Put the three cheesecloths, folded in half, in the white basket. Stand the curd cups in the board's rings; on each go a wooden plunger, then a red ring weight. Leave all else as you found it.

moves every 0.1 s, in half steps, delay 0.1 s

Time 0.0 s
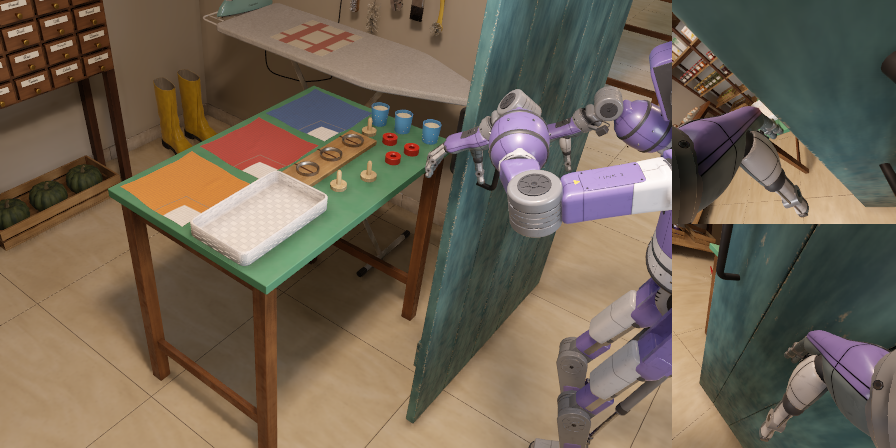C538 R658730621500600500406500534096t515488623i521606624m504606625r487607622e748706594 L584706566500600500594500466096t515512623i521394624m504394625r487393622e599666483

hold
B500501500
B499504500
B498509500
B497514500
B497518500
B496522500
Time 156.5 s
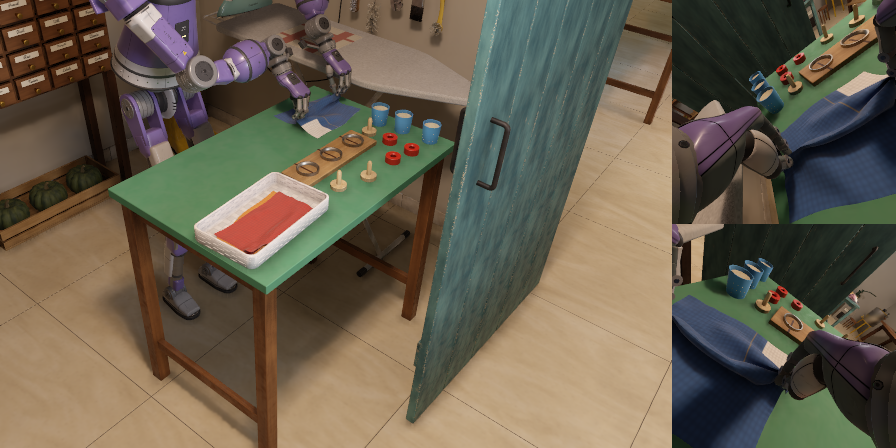C538 R487753720500600500578500438000t512552619i521548623m502556625r487549622e415704681 L518752762500600500422499563000t516458623i520444626m504446625r487451622e477646818

hold
R500500500
hold
R500498500 L500498500
R500488500 L503490500
R503476500 L505478496
R505466496e514488491 L508466496
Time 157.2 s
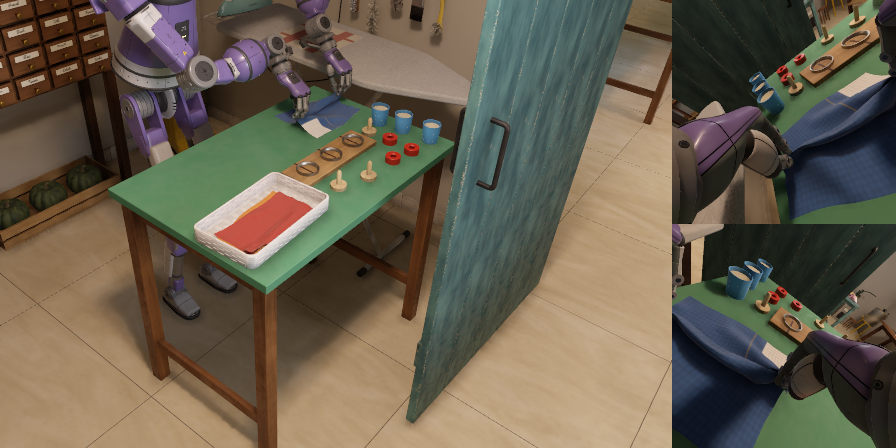C538 R487751720500600500578500438000t512552619i521548623m502556625r487549622e415704681 L519751762500600500422500563000t516458623i520444626m505446625r487451622e477645818

R508458493e525478483 L512458494498500499500
R511458491e528472478 L514460491
R513458489e531468478 L515460489
R513462489e527470480 L515462486499500502500
R515462489e525472483 L518462486
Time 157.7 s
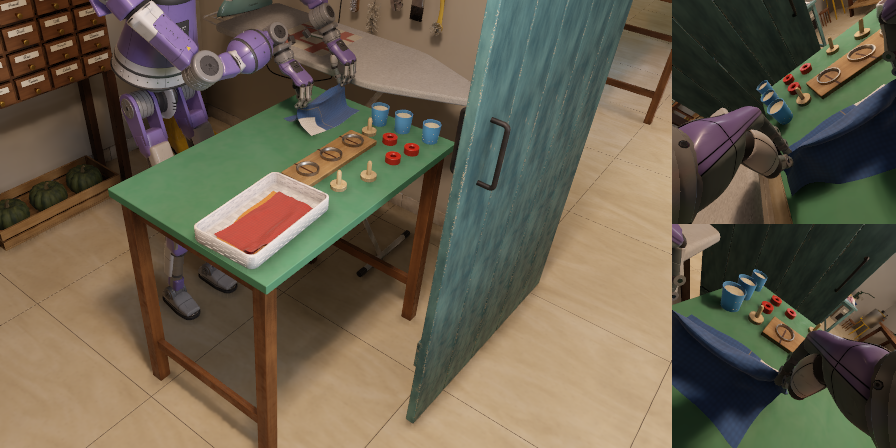C538 R489742719500600500578500438000t512552619i521548623m502556625r487549622e421698676 L521742760500600500422500563000t516458623i520444626m505446625r487451622e475640820

R518464486e525470483 L521466485
R520466483e527466480 L523468482
R525466479e527460477 L524468481
R527470477e525460479 L525470479
R527474477e524458481 L527472480
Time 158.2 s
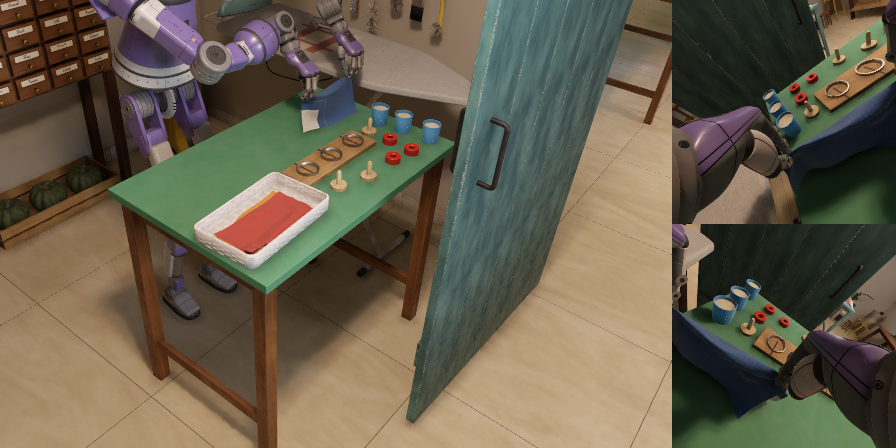C538 R494731714500600500578500438000t512552619i521548623m502556625r487549622e427690671 L527731755500600499422500563000t516458623i520444626m505446625r487451622e475638820

R524480481e520462483 L524478481
R521482485e514474488 L521482485
R515488489 L514488491
R508494493 L506494495
hold
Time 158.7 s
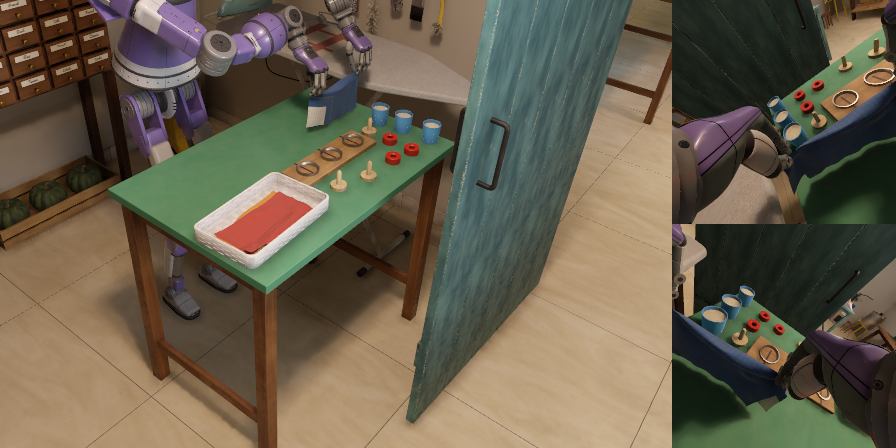C538 R500726710500600500578500438000t512552619i521548623m502556625r487549622e432682667 L533726751500600500422500563000t516458623i520444626m505446625r487451622e477639818

R500500500
hold
hold
hold
hold
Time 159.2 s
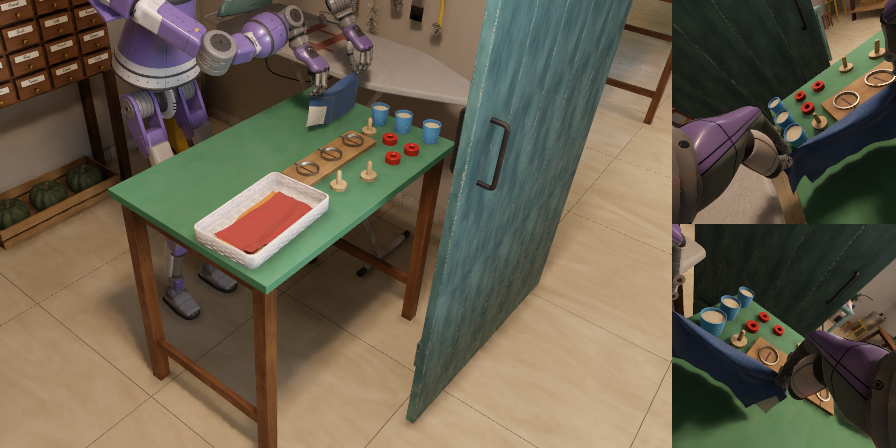C538 R501725709500600500578500438000t512552619i521548623m502556625r487549622e432681667 L533726750500600499422500563000t516458623i520444626m505446625r487451622e477639818

hold
hold
hold
hold
hold
